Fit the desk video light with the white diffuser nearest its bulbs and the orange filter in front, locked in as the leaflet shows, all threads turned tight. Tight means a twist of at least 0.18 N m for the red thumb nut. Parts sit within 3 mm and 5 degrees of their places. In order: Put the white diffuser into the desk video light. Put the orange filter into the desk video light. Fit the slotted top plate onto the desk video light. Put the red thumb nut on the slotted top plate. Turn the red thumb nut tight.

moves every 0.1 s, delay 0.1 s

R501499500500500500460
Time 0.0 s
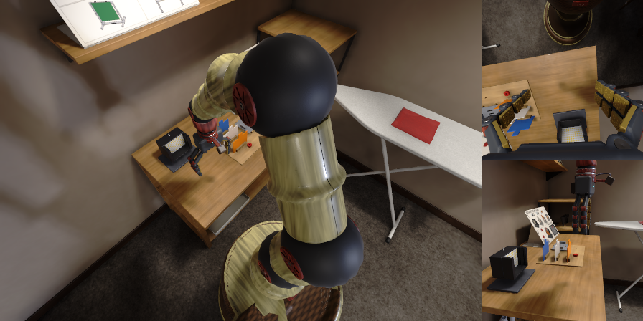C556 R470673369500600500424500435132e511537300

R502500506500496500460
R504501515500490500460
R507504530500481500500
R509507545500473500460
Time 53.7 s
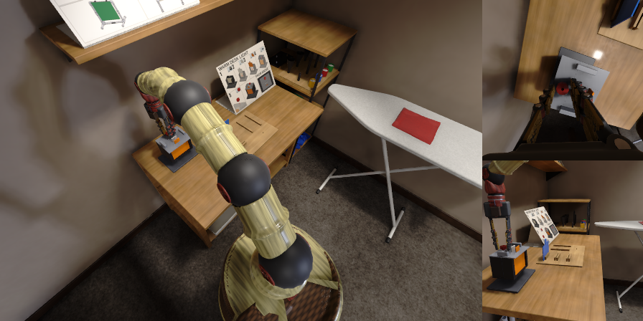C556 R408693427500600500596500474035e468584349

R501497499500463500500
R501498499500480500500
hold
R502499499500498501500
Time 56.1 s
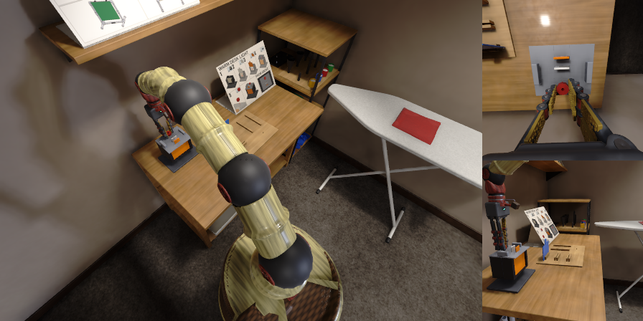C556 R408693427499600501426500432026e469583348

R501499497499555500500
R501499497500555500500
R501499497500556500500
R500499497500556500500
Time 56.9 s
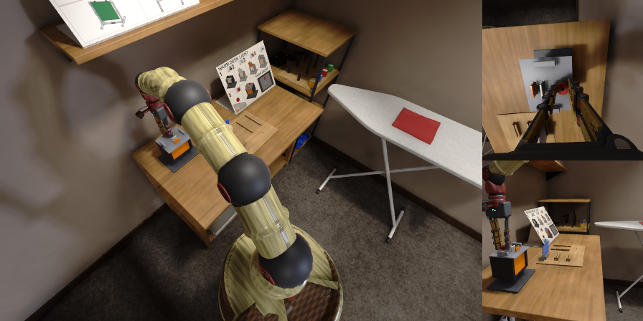C556 R408693427500600500434500575026e468584349

R500499498500555500500
R500499498500555500500
R500499498500555500500
R500499498500553500510
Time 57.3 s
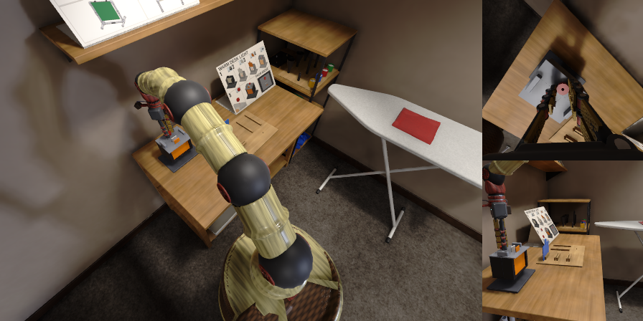C556 R408693427500600500508500600026e468584349

R500499499500538500509
R500499499500520500500
R500499499500507500500
hold
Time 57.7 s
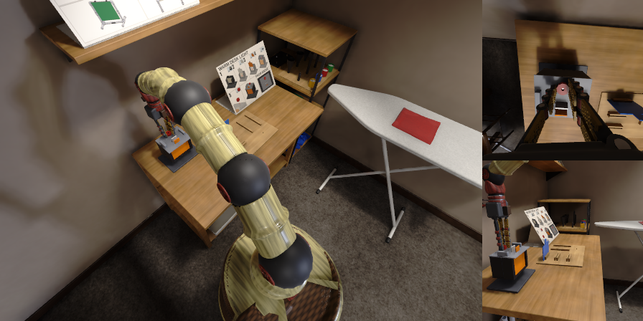C556 R408693427500600500559500580028e468584349

hold
hold
hold
hold
R501498499500478501500
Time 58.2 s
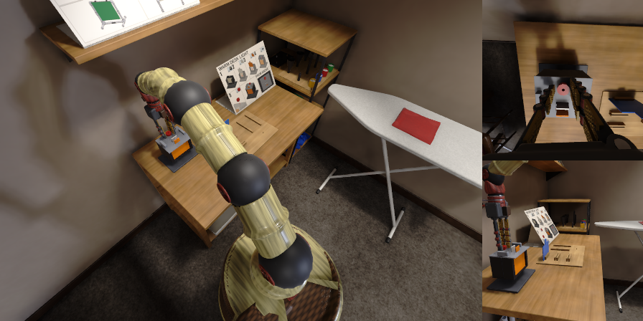C556 R408693427500600500561500580035e468584349

R501498499500456501500
R502498499500445500500
R502498500500445500500
R501498500500445500500
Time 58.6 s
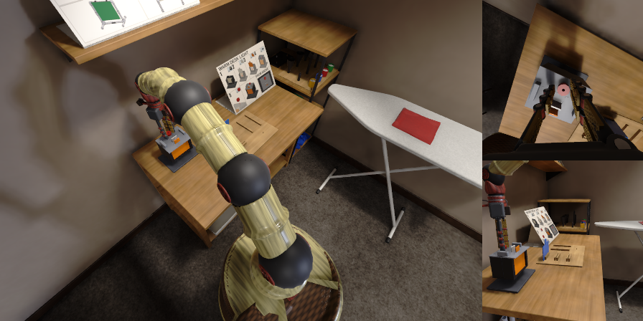C556 R408693427500600500515500599035e468584349

R501498500500445501500
R501498499500444501500
R502498499500444500500
R501498499500445500500
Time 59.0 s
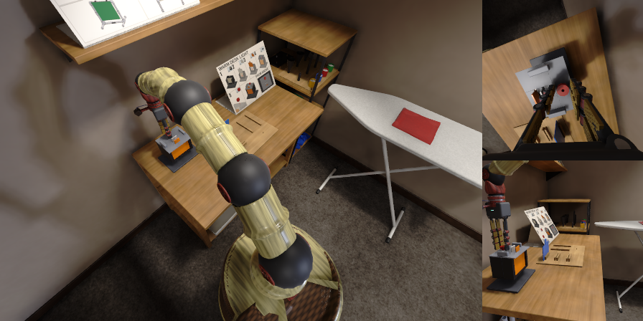C556 R408693427500600500440500580035e468584349

R501498499500445500500
R501498500500445500500
R502498500500444500500
R502498499499444500500
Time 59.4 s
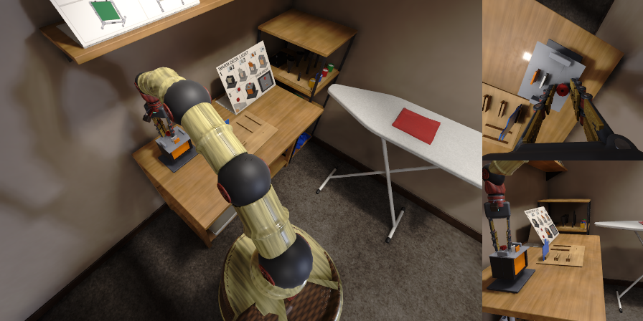C556 R408693427500600500401500513035e468584349

R501498499499445500500
R501498500500445500500
R501499500500445500500
R502499499500445500500
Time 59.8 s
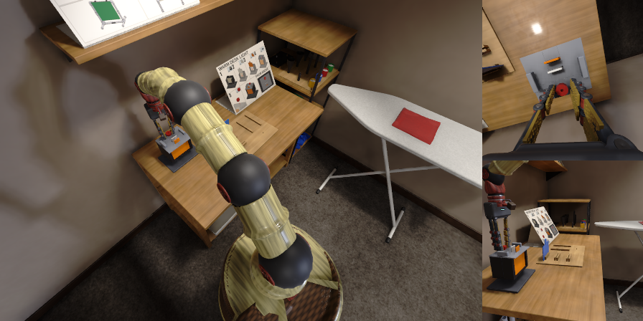C556 R408693427500600500422500438035e468584349

R501498499500445500500
R501498499500444501500
R501498499499444501500
R502498499500445500500
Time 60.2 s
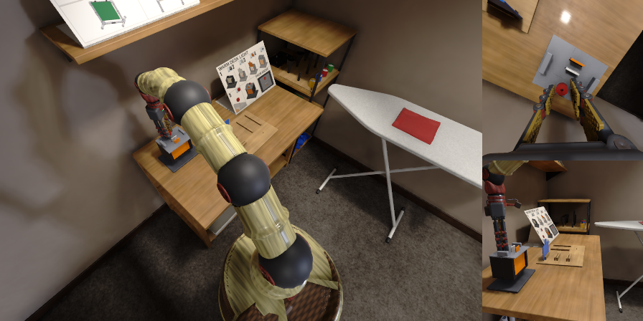C556 R408693427500600500490500400035e468584349

R501498500500445500500
R501498499500445500500
R501499499500445500500
R501498499500444500500
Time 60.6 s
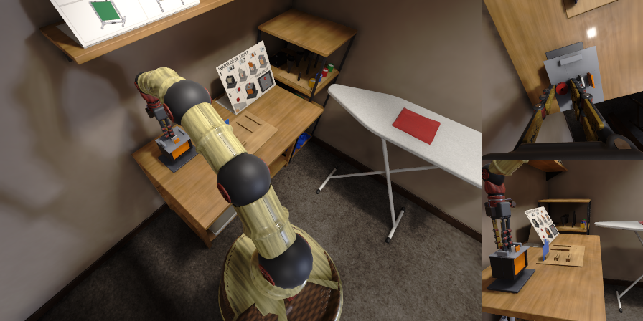C556 R408693427500600500564500423035e468584349

R501498499500444500500
R502498500500445501500
R502499499499448501482
R502498500500463500500
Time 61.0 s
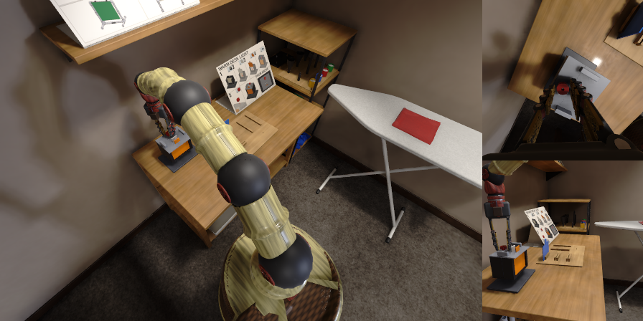C556 R408693427500600500600500493035e468584349

R501498500500480500500
R501498499500492500500
hold
hold
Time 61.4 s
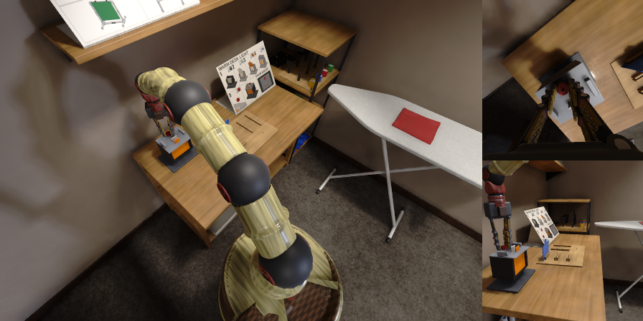C556 R408693427500600500596500529027e468584349

hold
hold
R501498499500523500500
R501498499500545500500
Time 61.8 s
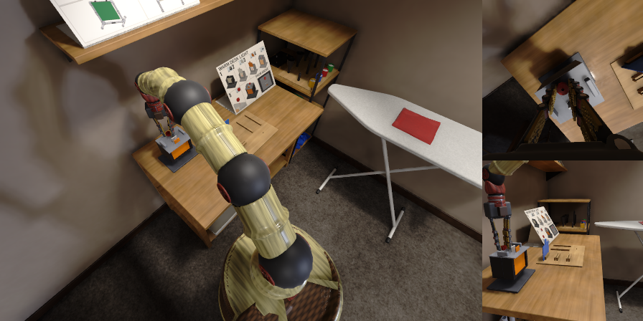C556 R408693427500600500596500529026e468584349

R501498499500555500500
R501498499500555500500
R502498499500555500500
R502498499501555500500
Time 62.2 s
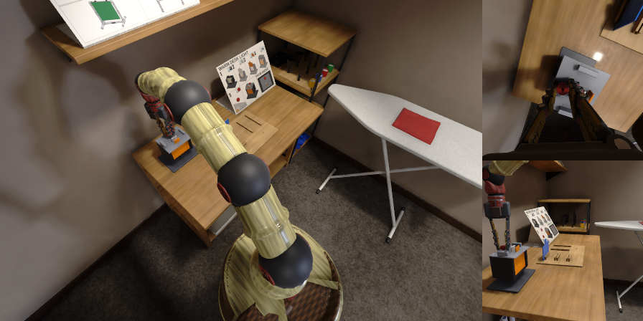C556 R408693427500600500592500460026e468584349

R502498499501555499500
R502498498500556500500
R502498498500556500500
R502498498500555500500
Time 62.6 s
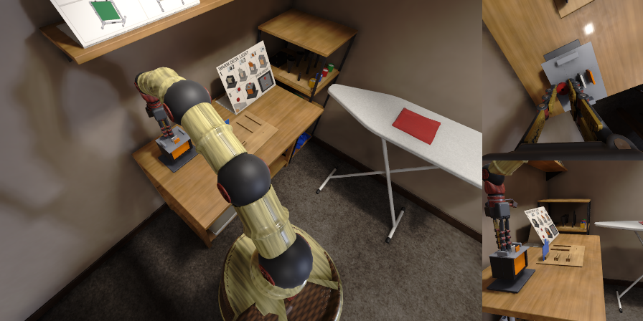C556 R408693427500600500536500407026e469584349

R502498498500555500500
R502498498500556500500
R502498497500556500500
R502498497500555500500
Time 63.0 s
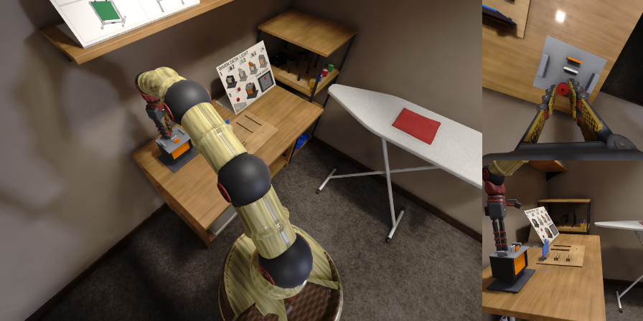C556 R408693427500600500458500409026e469584349

R502498497500555500500
R501499497500556500500
R501499497500556500500
R501499497500555500500
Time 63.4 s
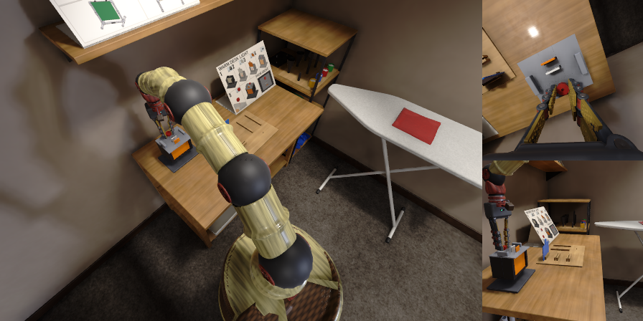C556 R408693427500600501406500467026e469584348

R501499497499555500500
R501499497499555500500
R500499497500556500500
R500499497500556500500
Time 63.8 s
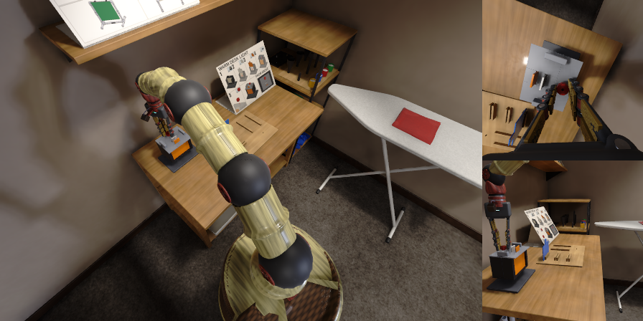C556 R408693427500600500410500544026e468584349

R500499498500555500500
R500499498500555500500
R500499498500556500500
R500499498500556500500
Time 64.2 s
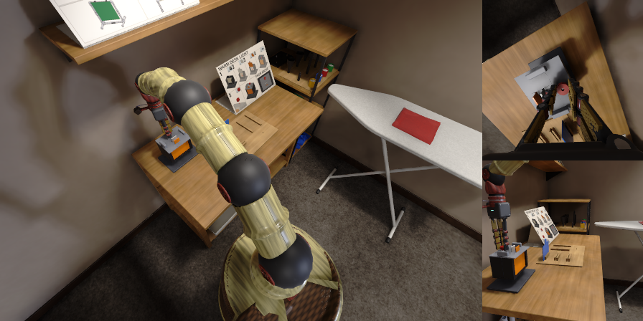C556 R408693427500600500469500595026e468584349

R500499498500555500500
R500499498500552500510
R500499499500537500509
R500499499500520500500
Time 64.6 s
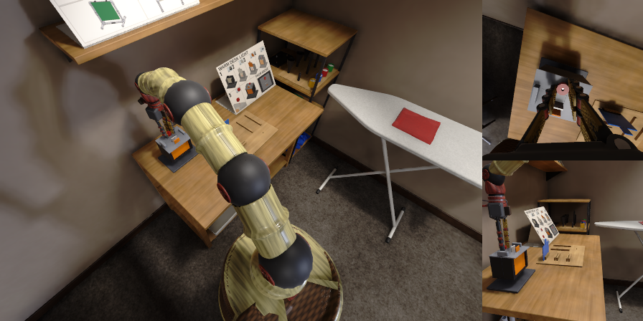C556 R408693427500600500545500589026e468584349

R501499499500508500500
hold
hold
hold
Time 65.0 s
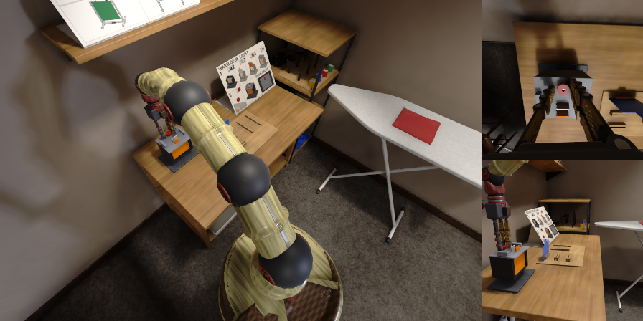C556 R408693427500600500561500579035e468584349

R501498499
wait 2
R501498499500478500500
R501498499500455501500
R501498500500445501500
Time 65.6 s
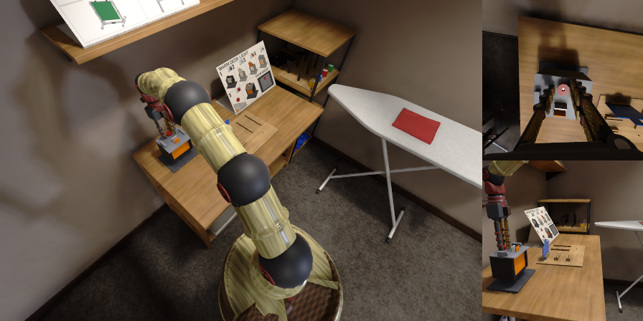C556 R408693427500600500544500590035e468584349

R502498500500445500500
R502498500500445500500
R501498499500444500500
R501498499500444500500
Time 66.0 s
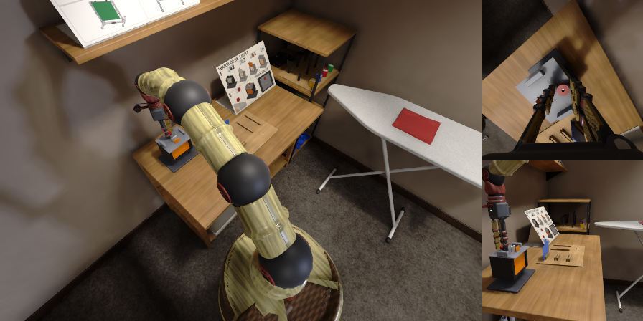C556 R408693427500600500466500594035e468584349

R501498499500445500500
R502498499499445500500
R502498500499445500500
R501498500500445500500
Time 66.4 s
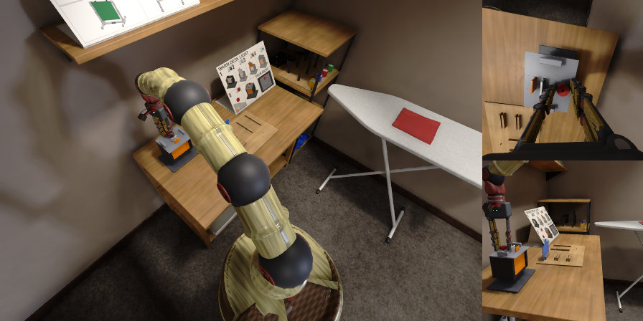C556 R408693427500600500409500541035e468584349

R501499499500445501500
R501498499500444500500
R502498499500444500500
R501498499500445500500
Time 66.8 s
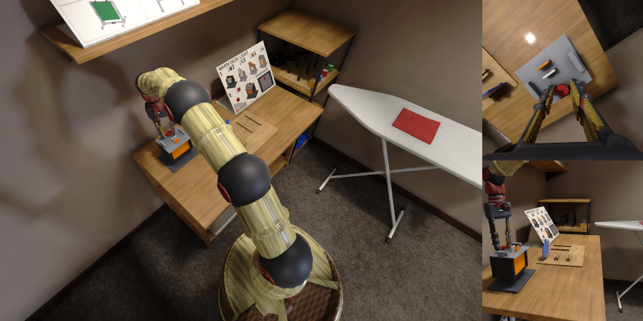C556 R408693427500600500407500464035e468584349

R501499499499445500500
R501498500499445500500
R501498500500444500500
R502498499500444501500
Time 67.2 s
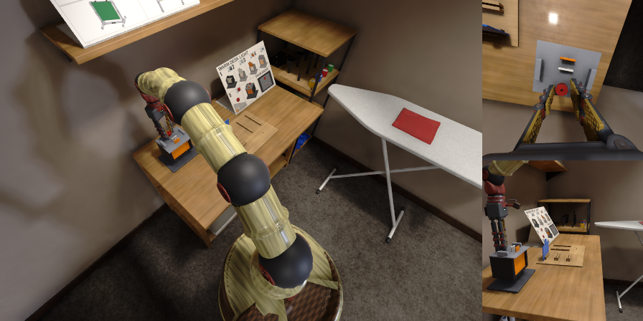C556 R408693427500600500461500408035e468584349

R502498499500445500500
R502498500500445500500
R501499499500445500500
R501499499500445500500
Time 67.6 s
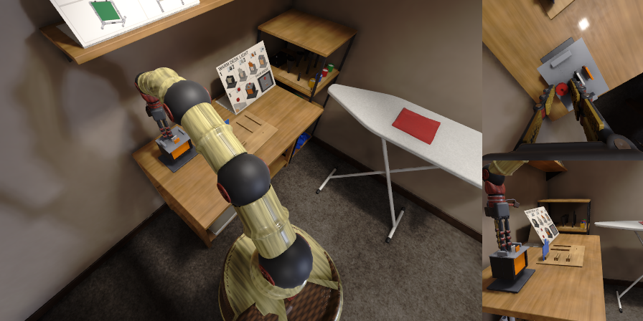C556 R408693427500600500539500408035e468584349

R501498499500445501500
R501497500500444501500
R502498500500444500500
R501498499500445500500
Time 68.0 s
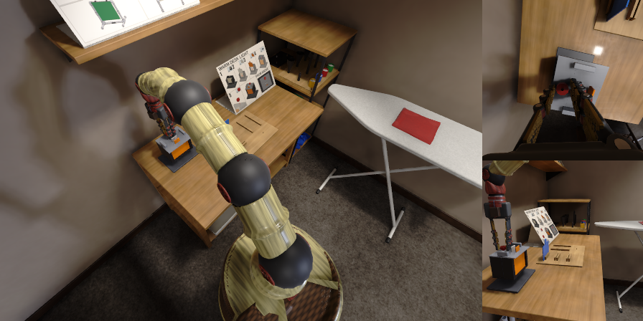C556 R408693427500600500593500463035e468584349

R501499499499448500482
R501498499500463500500
R501498499500480500500
R501498499500492500500
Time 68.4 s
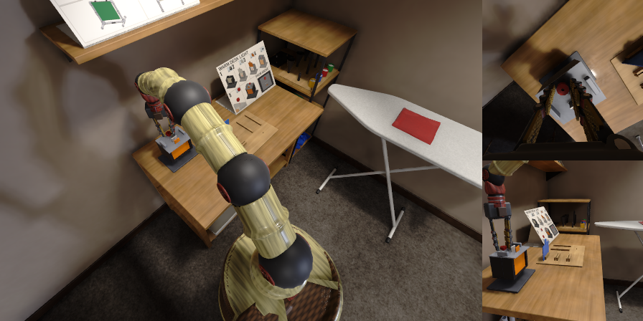C556 R408693427500600500597500525033e468584349

hold
hold
hold
hold
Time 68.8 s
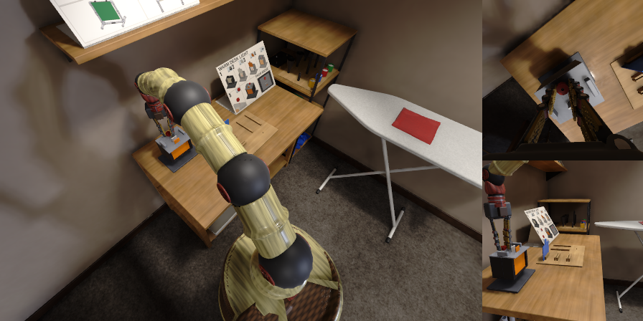C556 R408693427501600500596499529026e468584349

R501498499500523501500
R501498499500545501500
R501498499501555500500
R501498499500555500500
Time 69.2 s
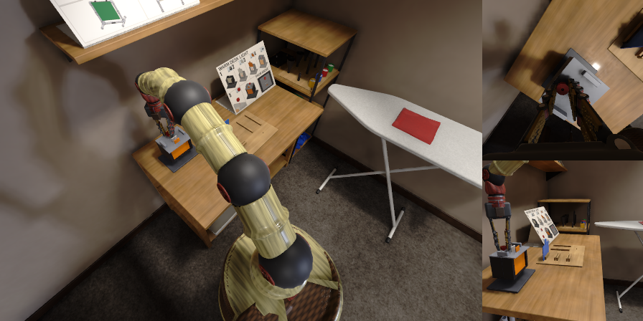C556 R408693427500600500599500489026e468584349

R501498499500555500500
R502498499500556500500
R502498499500556500500
R502498499500555500500
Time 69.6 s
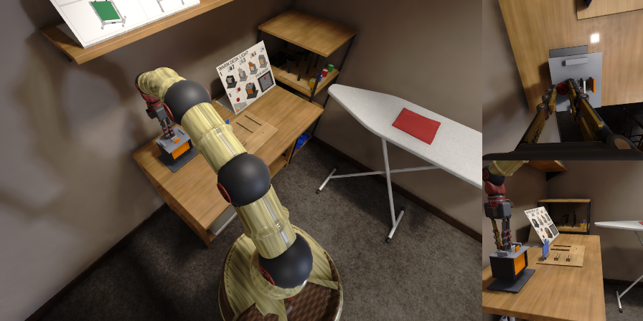C556 R408693427500600500561500421026e468584349

R502498499500555500500
R502498498500556500500
R502498498500556499500
R502498498500555499500
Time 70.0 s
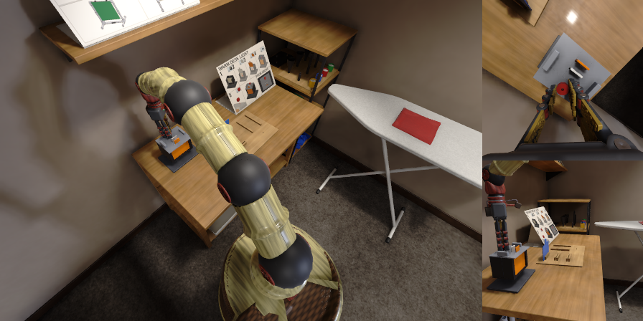C556 R408693427499600500486500401026e469584349

R502498498500555500500
R502498497500555500500
R502498497500556500500
R502498497500556499500
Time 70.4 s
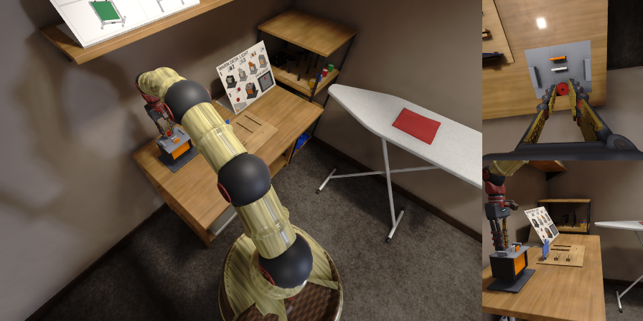C556 R408693427499600500420500440026e469584349

R502498497500555499500
R501499497500555500500
R501499497500555500500
R501499497500556500500
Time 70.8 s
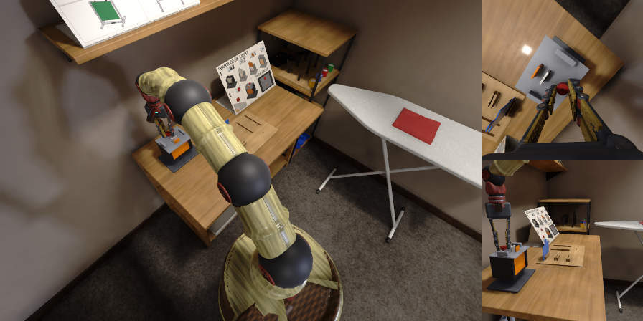C556 R408693427500600501401499516026e468584349

R501499497499556500500
R500499497499555500500
R500499497500555500500
R500499497500555500500
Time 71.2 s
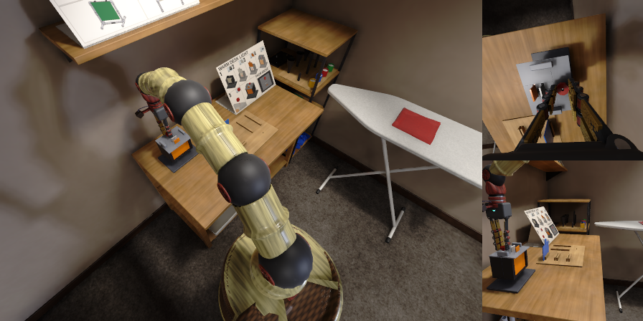C556 R408693427500600500442500582026e468584349

R500499498500555500500
R500499498500556500500
R500499498500556500500
R500499498500552500510
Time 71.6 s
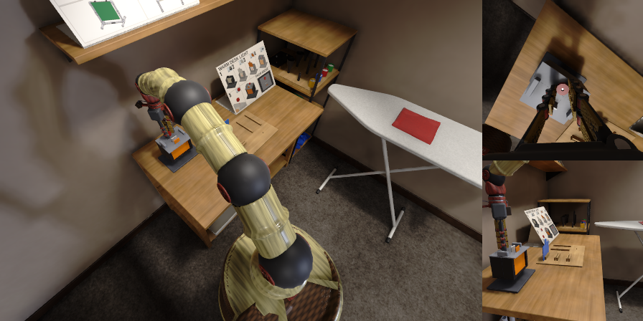C556 R408693427500600500519500598026e468584349

R500499498500537500509
R500499499500520500500
R500498499500508500500
hold
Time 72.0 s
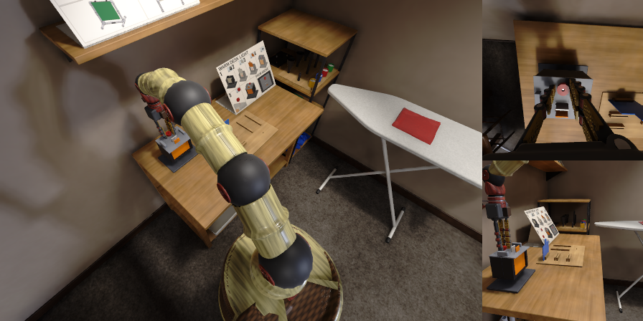C556 R408694427500600500560500580035e468584349

hold
hold
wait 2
R501498499500477500500
R502498499500454500500
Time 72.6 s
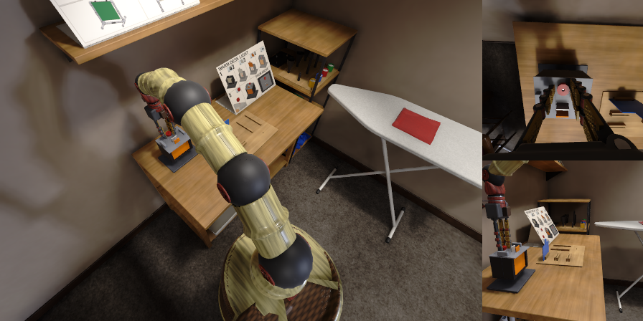C556 R408693427500600500561500579035e468584349

R502498499500443501500
R502499499499443501500
R501498500499443500500
R501498500500443500500
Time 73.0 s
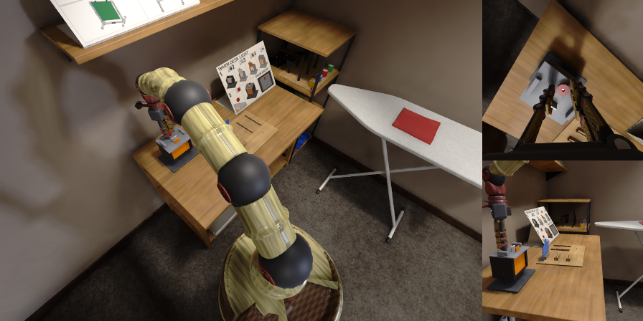C556 R408693427500600500493500600035e468584349

R501498499500443500500
R502499498500443500500
R501498499500443500500
R501498500500443500500
